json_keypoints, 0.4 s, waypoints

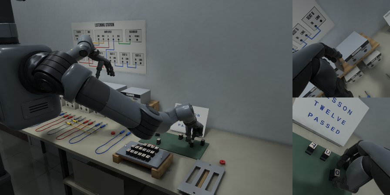R 693 -358 49, 0 0 -100, 99 -11 0, 14, tips 17 25 124, 25 67 125, 6 44 75, -13 40 66. L 583 168 345, 0 0 -100, -100 0 0, 96, tips 17 13 122, 29 -106 123, 6 -107 125, -18 -107 121. Base. Camera -225 -776 607, 75 59 -31, 61 -79 -1
{"right": {"points": [692.1, -358.3, 169.3, 675.5, -356.3, 49.2, 709.5, -360.0, 49.4], "thumb": [16.7, 24.8, 123.9], "index": [25.4, 67.5, 124.9], "middle": [5.6, 43.6, 74.9], "ring": [-13.1, 40.2, 66.4]}, "left": {"points": [583.2, 168.3, 465.4, 525.1, 168.2, 345.4, 641.1, 168.3, 345.3], "thumb": [16.9, 12.7, 122.0], "index": [29.1, -106.0, 123.5], "middle": [5.6, -106.9, 124.6], "ring": [-18.0, -107.0, 121.0]}, "base": [0.0, 0.0, 0.000]}

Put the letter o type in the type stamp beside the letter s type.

{"right": {"points": [695.6, -359.1, 155.0, 681.8, -358.1, 35.1, 707.3, -361.1, 35.0], "thumb": [16.7, 31.8, 123.9], "index": [24.4, 62.4, 124.9], "middle": [5.6, 43.6, 75.0], "ring": [-13.2, 40.2, 66.5]}, "left": {"points": [583.1, 168.3, 465.3, 525.0, 168.2, 345.4, 641.0, 168.4, 345.3]}}
